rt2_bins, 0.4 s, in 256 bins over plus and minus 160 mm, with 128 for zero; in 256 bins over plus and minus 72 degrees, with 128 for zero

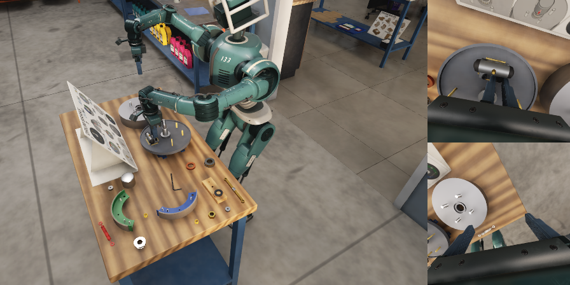R 384 -359 206, -1 0 -100, -33 -95 0, 110. L 478 32 72, 0 0 -100, 0 -100 0, 15. Base. Camera 767 1065 947, -38 -64 -67, -87 50 1

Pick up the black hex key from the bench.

0 128 128 128 128 128 128 0 130 150 154 128 128 128 221 128 128 128
